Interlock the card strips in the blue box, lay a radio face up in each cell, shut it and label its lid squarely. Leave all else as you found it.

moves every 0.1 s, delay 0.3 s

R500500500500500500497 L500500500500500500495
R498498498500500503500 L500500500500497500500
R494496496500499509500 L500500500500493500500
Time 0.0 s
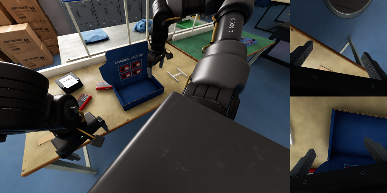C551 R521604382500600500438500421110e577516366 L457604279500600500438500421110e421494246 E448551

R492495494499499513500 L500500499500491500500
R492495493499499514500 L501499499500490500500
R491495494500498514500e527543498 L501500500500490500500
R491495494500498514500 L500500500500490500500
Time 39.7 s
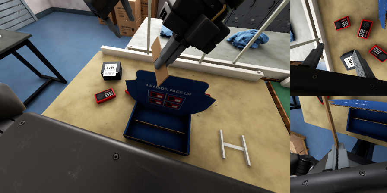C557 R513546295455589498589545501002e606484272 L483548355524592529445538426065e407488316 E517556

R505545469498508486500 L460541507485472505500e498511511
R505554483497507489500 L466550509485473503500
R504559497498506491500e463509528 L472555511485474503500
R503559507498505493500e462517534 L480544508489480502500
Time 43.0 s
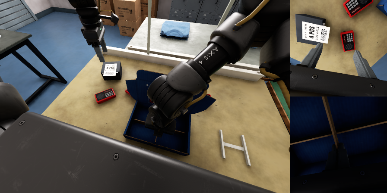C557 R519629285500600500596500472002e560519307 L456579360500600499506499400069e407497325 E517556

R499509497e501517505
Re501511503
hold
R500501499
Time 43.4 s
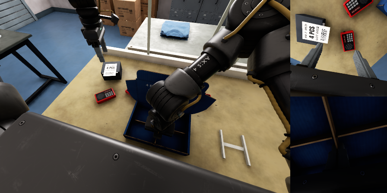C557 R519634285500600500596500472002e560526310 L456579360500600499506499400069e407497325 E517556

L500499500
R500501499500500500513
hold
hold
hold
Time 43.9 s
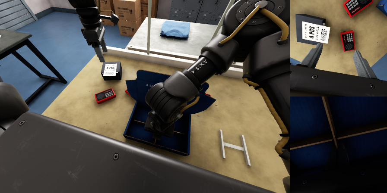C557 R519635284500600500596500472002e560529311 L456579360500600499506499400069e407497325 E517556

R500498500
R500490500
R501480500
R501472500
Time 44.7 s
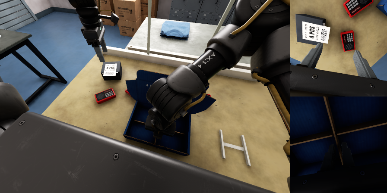C557 R519626284500600500596500472015e563519308 L456579360500600499506499400069e407497325 E517556

Re502491496
R500499500
R500500500
hold
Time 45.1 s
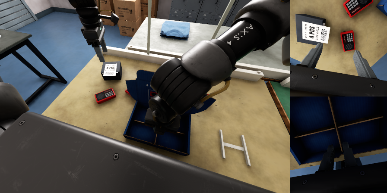C556 R519614284500600501596500472020e566510304 L456579360500600499506499400069e407497325 E517556

hold
hold
hold
hold
hold
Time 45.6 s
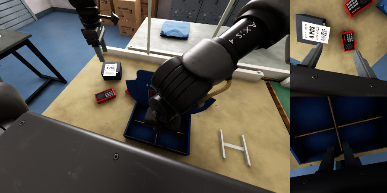C557 R519614284500600500596500472020e566510304 L456579360500600499506499400069e407497325 E517556

hold
R509477494500500500505 L512507504500487500506
R517453489500500500510 L526516508500474500510
R522442487e539450466 L540524512500469501500
R524443487499500500505e542454461 L548528514500470501509
R526443488e548459458 L552531515501470500500
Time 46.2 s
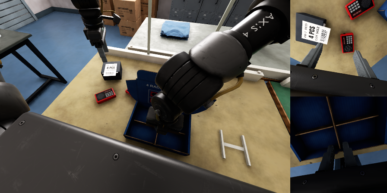C557 R522608282500600500596500472024e568507302 L460581361501600499518499402069e409498326 E517556

R529446490499500500506e552467456 L552532516501469500504
R538455494e557477454 L550532516501469500500
R547464499500500500507e555475440 L550531516501470500504
R548477502e535466425 L544526514500474500500
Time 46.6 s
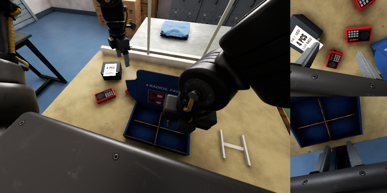C557 R533581277500600500596500472041e591485282 L482594368500600499563500423087e430507339 E517556

R542487504e516468428 L537521511500479499500
R538492505500500500506e515485449 L531519510501481499505
R543497509e528503470 L536524513501477500500
R554504513499500499505 L544528515501474500500
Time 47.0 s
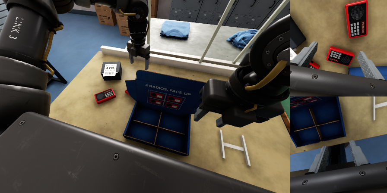C557 R549571277499600500596501472048e605476262 L498605373499600498586500449091e445515344 E517556

R563509515e547529493 L536522511501480500500
R563512515500500500506e547534494 L517509505
R558512515e544536495
R556511515501500499505e538535495
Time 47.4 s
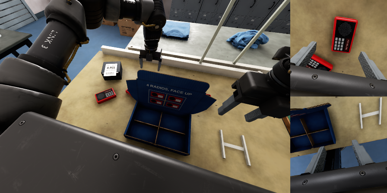C557 R573572282499600499596500472059e622479245 L516616378500600499598500482096e466528345 E517556

R558512516 L498500500500500500500
R559513516
R543510511
R518504504500500498500
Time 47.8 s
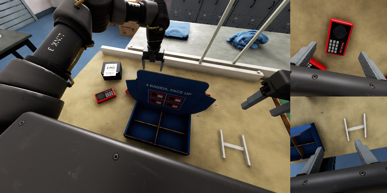C556 R598577288498600500596502472070e640493242 L517616379500600500599500483096e468528345 E517556

hold
hold
hold
L501500500
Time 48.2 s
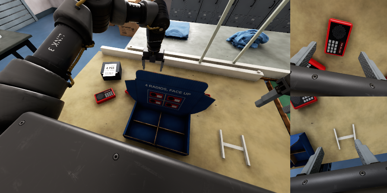C557 R608579291499600499596501472070e643498241 L516616379500600500599500483096e467528345 E517556

hold
R501500501 L501499499
hold
R500500500
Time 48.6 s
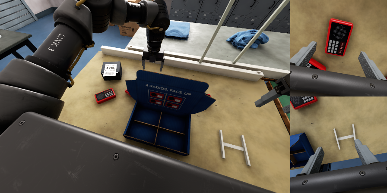C557 R608579291500600499596500472070e643498241 L516616379500600500599500483096e467528345 E517556

hold
hold
L498513499
L497526499500499500500
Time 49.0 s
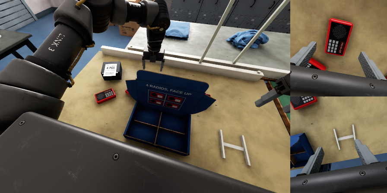C557 R608579291500600499596500472070e643498241 L517616379500600500599500483096e467528345 E517556

L497533499
L499532500
L499528500
L500523500
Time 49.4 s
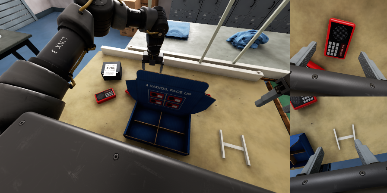C557 R608579291500600500596500472070e643498241 L516625378500600500599500484096e467534347 E517556

L500513500
L500505500500500500467
hold
hold
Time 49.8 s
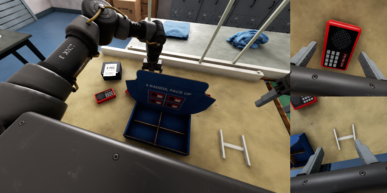C557 R608579291500600500596500472070e643498241 L516634378500600500599500484096e468541347 E517556

L500500500
hold
hold
L500486500
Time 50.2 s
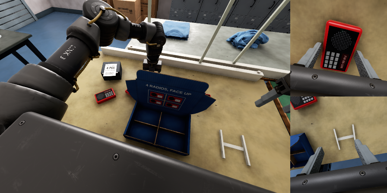C557 R608579291500600500596500472070e643498241 L516634378500600499599500484070e468541347 E517556

L500472500500500500493
L500463500501500500504
L500464499
L500477499
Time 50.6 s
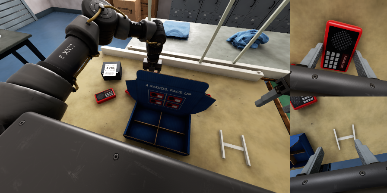C557 R608579291500600499596500472070e643498241 L516629378500600499599500484070e467537347 E517556

hold
L499500501499500500500
hold
hold
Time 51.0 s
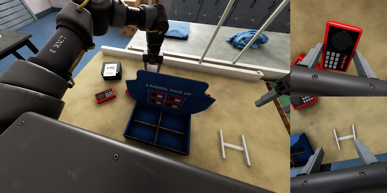C556 R608579291500600500596500472070e643498241 L516619378500600500599500484070e467531346 E517556

hold
hold
hold
L499500499
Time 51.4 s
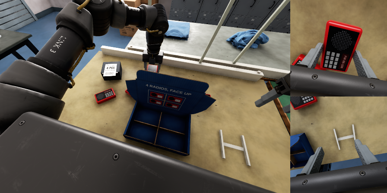C557 R608579291500600499596500472070e643498241 L516619378500600500599500484070e467531346 E517556

hold
hold
hold
B496500500
B484500500
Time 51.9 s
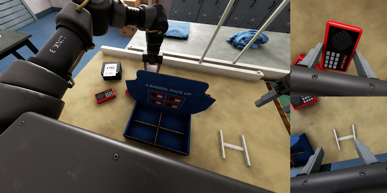C557 R608579291500600499596500472070e643498241 L516620378500600500599500484070e466531346 E517556

B468500500
B455500500
B450500500
B452500500
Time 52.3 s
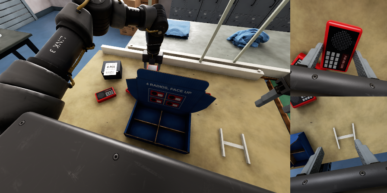C557 R608580291500600499596500472070e642498239 L515621377500600499599500484070e466531344 E517556

B459500500
B472500501
hold
hold
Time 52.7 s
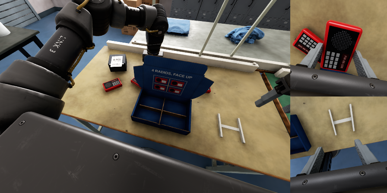C556 R609579292500600500596500472070e643498242 L516619379500600500599500484070e467531348 E517556

hold
hold
hold
L496496498
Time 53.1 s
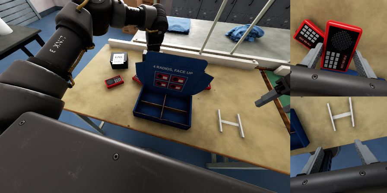C557 R608579291500600499596500472070e643498240 L516620378500600499599500484070e466531346 E517556

L479487503500497500500
L459478508500494499500
L448471509500492499500
L446469507500492499500e452475497
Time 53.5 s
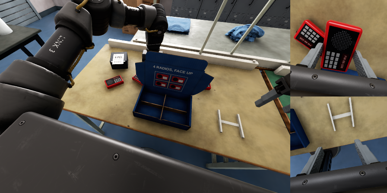C556 R608579291500600500596500472070e643498241 L514619378500600500599500484070e466531347 E517556

L448469502500492499500e454472492
L450470496499491499500e452474489
L454472484499489500500e448479486
L458474472500486499500e449477482
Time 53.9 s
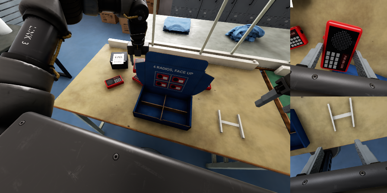C557 R608579291500600499596500472070e643498241 L491606381502600500600498497070e442520346 E517556

L469479459500485499500e452480480
L480484449500484499500e459487482
L495489443500484499500e471492486
L508495442500483499500e486494491
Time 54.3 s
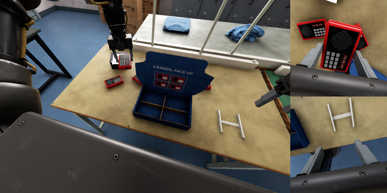C557 R609579291500600499596500472070e643498241 L474595371503600501599497516070e421511339 E517556

L521500446500480499500e505495499
L532504452500478498500e522494505
L542508458500477498500e539494509
L548511463500477498500e552495511
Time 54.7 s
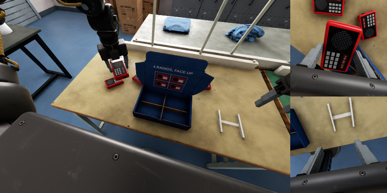C557 R608579291500600499596500472070e643498241 L475592348505600503591494541070e413508335 E517556

L551513468501478498500e561498510
L553516471501477498500e567501508
L551520478501475498500e568507505
L547525488502474498500
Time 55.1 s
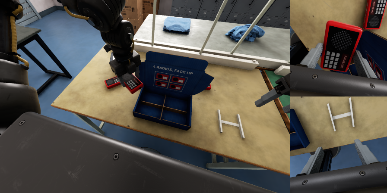C557 R608579291500600499596500472070e643498241 L493597332506600506573492568070e433506339 E517556

L536534506502472498500
L523538522502473498500
L510526521502483499500
L502510510
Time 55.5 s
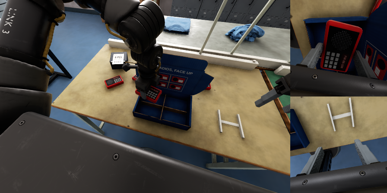C556 R608579291500600500596500472070e643498241 L511606326505599510547489588070e454508340 E517556

hold
hold
hold
L500500501
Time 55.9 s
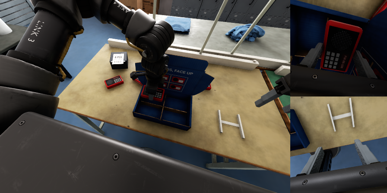C557 R608579291500600499596500472070e643498241 L515615332503599513528487595070e463517342 E517556

L500500501
L500500501
hold
hold
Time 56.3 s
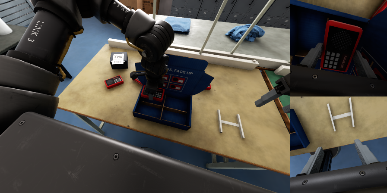C557 R608579291500600499596500472070e643498241 L515615332503599513528487595070e463517343 E517556

hold
L501513507499499500500
L502526513499498499500
L501533510e504525507
L500532504e506522505
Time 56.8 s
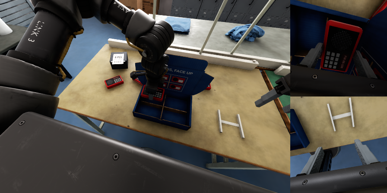C557 R608579291500600499596500472070e643498241 L515615333503599513528487595070e462518343 E517556

L501527499
L503520498
L502511498
hold
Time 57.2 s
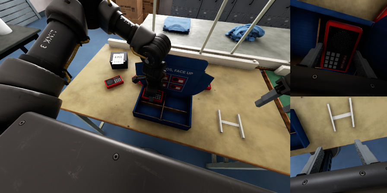C557 R608579291500600499596500472070e643498241 L516628336504599512526487596070e465529346 E517556

hold
L500500500
L500500500500500500510
hold
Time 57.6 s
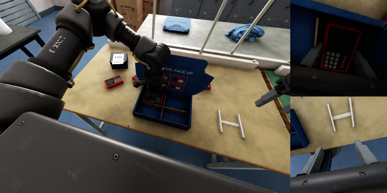C557 R608579291500600499596500472070e643498241 L517632336504599512526487596070e466532346 E517556

R499502504500502500504 L500499500
R497510520500512500500 L499491499
R494519539500522500507 L498481497
R492524550500528500500 L497470497500500500492
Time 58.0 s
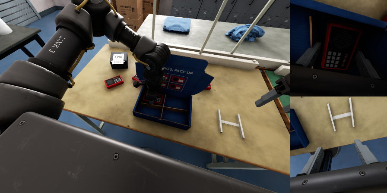C557 R608579291500600500596500472070e643498241 L517633336504599512526487596080e466532347 E517556

R492524551500529500504 L492465497499501501500
R492524549501529500500e481512545 L474469498498505501500e470473497
R492524549501529499504 L456479499497508501500
R491523550501529499500 L445486501497510501500
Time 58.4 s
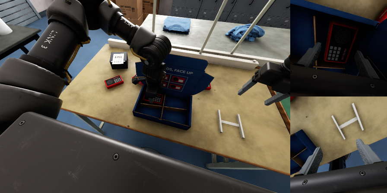C557 R606587307500600499582500443081e639500255 L516623335504599512526487596071e464526345 E517556

R490524552501529499503 L443488502496511502500
R492524551501529500500 L445488506496511502500
R493525550501530500504 L447486510496511502500e438492489
R493524550501530500500 L450484516497509502500
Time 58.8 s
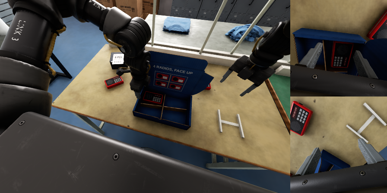C557 R603599331500600499548499412088e629509278 L495614335504600507540492591072e440517345 E517556

R492524550501529499504 L453483523498507502500
R492525551501529499500 L457483532498506501500
R493523547501527500500 L462483538498506501500
R495514530501517500500 L466482540498506502500e479495488
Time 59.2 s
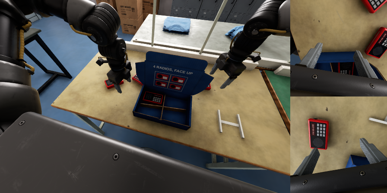C556 R599609352500600499506499400096e615521295 L473608342502600503552497585072e415515339 E517556

L470482538499505502500e488493490
L482488523500503501500
R502498499501500500500 L494495508
L500499501
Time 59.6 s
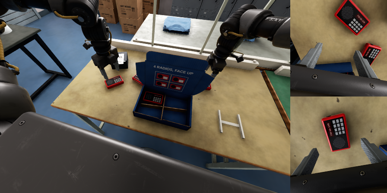C557 R597616364500600499481499402096e604530303 L460601355501600499558500581072e405515334 E517556

hold
hold
hold
R499500499
